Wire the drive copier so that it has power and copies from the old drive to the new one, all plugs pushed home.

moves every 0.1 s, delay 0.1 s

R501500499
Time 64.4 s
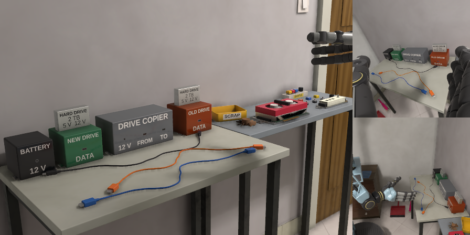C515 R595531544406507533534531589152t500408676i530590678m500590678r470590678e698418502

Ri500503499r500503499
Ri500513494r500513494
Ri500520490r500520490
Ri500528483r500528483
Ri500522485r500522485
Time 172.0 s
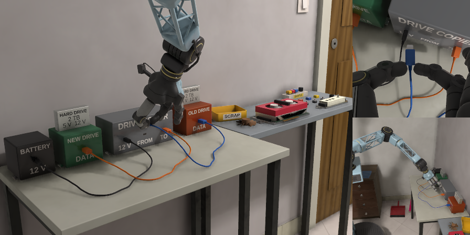C515 R478587553464586536564495577010t500481659i530601673m500514660r470601673e504470424

R507535526500520501500i500498502m500474482r500498502e499526524
R504526516500516501500e500518517
R502516507501511501500t500518488i500497502m500473481r500497502e500512509
R501506502501506500500
Rt500519488m500471480r500497501
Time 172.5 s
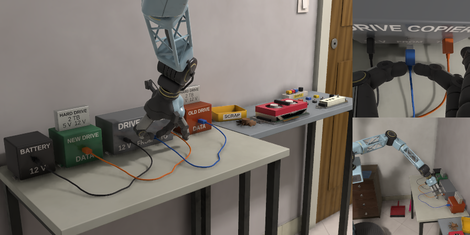C515 R481600564473586544582496557010t500481659i530598675m500514660r470598675e504478434

hold
Rt500519487i500498501r500498501
hold
R500501501500498501500
R499501504499496501500
R499501506t500521487i500499500m500470479
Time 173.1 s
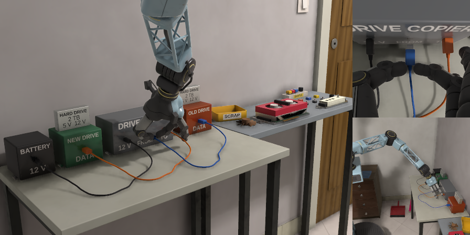C515 R480600564474585545582496557010t500481659i530596676m500514660r470595676e504479434

R498500505
R498500503
hold
R499500501
R499501501
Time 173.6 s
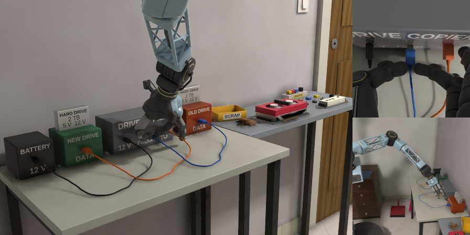C515 R479600566472586543581497559010t500481659i530595676m500514661r470595676e504479437

R499501501
R500501501
hold
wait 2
R500500501500501500500
R499500502500502500500
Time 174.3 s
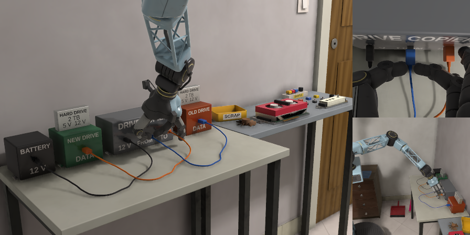C515 R478601567472586543581497559010t500481659i530595676m500514661r470595676e504479438

R498500503500503500500
R498500504500503500500
R498500504500503500500
R497500505
R497500506
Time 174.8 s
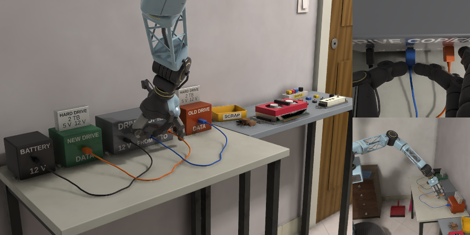C515 R477600567474586544583497555010t500481659i530595676m500514661r470595676e504478439

R497501506501501500500
R498500506
R498501506
hold
R498501505
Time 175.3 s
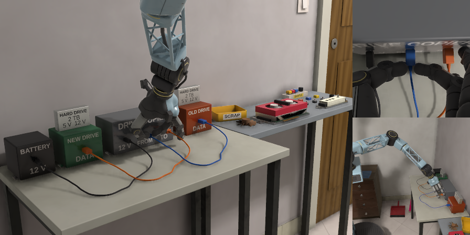C515 R477600568475586545584496555010t500481659i530595676m500515661r470595676e504478439

Re501507507
hold
hold
R499501502
R501501500500500500500
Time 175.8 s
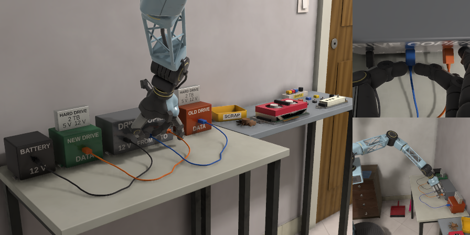C515 R477600568475586545584496555010t500481659i530595676m500515661r470595676e504478439

R501501499
R502501498
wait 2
Rt500516491m500476485
R501501499t500506497m500491496
R502500499t500499500m500500501
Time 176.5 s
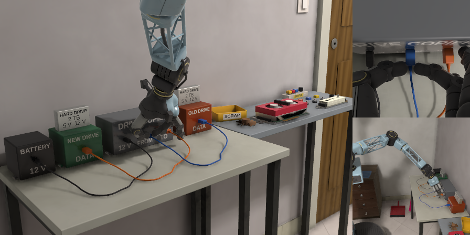C515 R477600568475586545583496555010t500481659i530595676m500514661r470595676e504478438

R502499499m500499500
R501496499m500501500
R501491499t500499500
R501478497t500497500m500504500e501488499
R501465494499499500500t500494499i500509496m500507499r500508496e502478495
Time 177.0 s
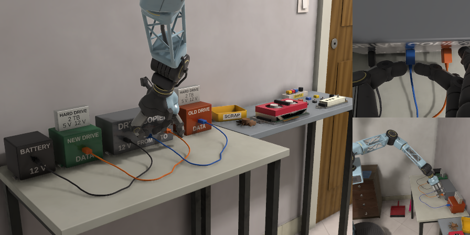C515 R477598567475586545584496555011t500480659i530595676m500515662r470595676e505476438

R499452489t500492499i500518490m500509499r500517491e504466491
R499447487t500490500i500519489m500510499r500523486e505463487
R498449485499499500500t500490501i500516489m500510500r500519487e506465485
R498454483t500494500i500513490r500510492e506470485
R498462483499499500500i500510492m500504500r500507494e506476486
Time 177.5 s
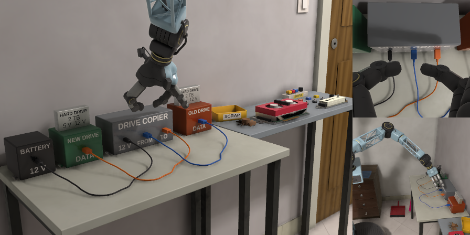C515 R476574561474586544583497556036t500469659i530616664m500528661r470619662e507459431

R498470483t500499499r500505496e505482487
R498480483499499499500e503490489
R498488483499499499500i500501499
R498494483499499500500r500501499
R498498484499499500500
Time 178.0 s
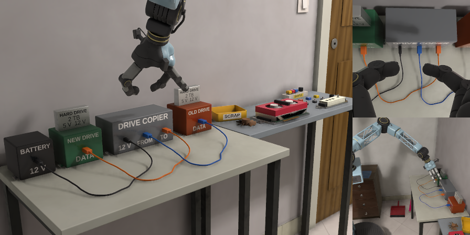C515 R475562553473587542582497557040t500467658i530624657m500530661r470623659e510448422

R499500487499499500500
R499500489499499500500
R500500493
R500500496
hold
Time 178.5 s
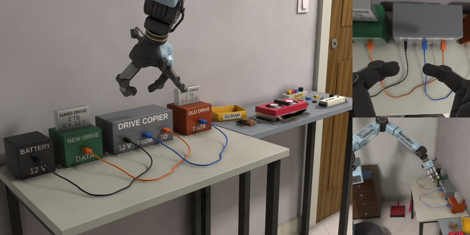C515 R474561547473587541581498559040t500467658i530625657m500530661r470623658e511445418

hold
hold
hold
hold
hold
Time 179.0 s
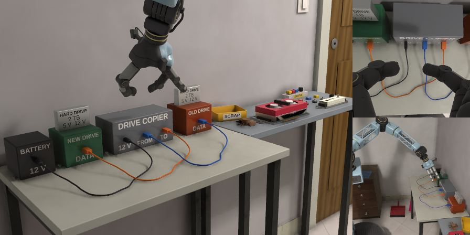C515 R474561547473587540581498559040t500467658i530625657m500530661r470623658e511445418

hold
hold
hold
hold
hold
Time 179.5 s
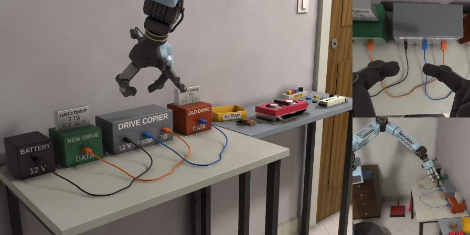C515 R474561547473587540581498559040t500467658i530625657m500530661r470623658e511445418

done
